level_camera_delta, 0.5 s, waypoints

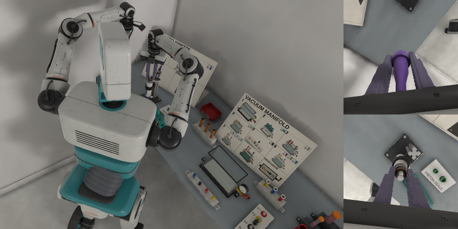R 40 969 1140, 0 100 0, 97 0 -26, 24. L -111 906 1222, 0 100 0, -14 0 -99, 37. Base. Camera 1154, 12 74 67, 99 -16 0

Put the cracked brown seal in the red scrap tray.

R552466492500506500495 L500500500500500500464 B500500500
